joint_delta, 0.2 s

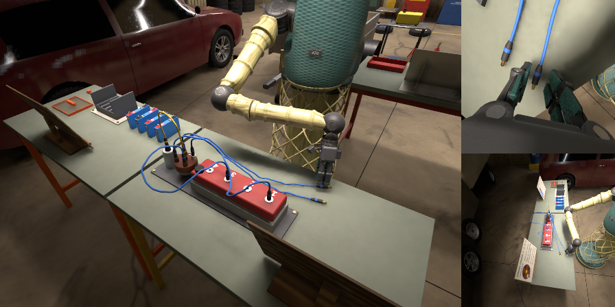R joints 60 16 92 106 44 88 167, 626 157 47, 30 5 -95, -93 -20 -30, 35. Torso joints 827. Camera 1478 140 815, -71 -33 -63, -40 92 -4

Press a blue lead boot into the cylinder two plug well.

R483501513499482504490500 T501
